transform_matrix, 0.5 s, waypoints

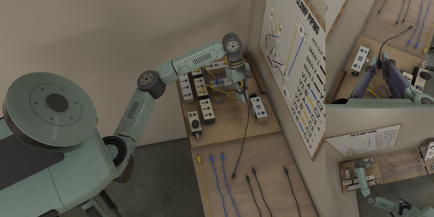R 832 49 189, 0 -43 -90, -100 -4 2, 11. Base. Camera 244 -646 1326, 19 58 -80, 88 -45 -12
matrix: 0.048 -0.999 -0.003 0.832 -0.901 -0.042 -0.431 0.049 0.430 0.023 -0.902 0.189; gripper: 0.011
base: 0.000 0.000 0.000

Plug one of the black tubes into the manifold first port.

matrix: 0.415 -0.846 0.334 0.864 -0.629 -0.532 -0.567 0.210 0.657 0.025 -0.753 0.195; gripper: 0.000
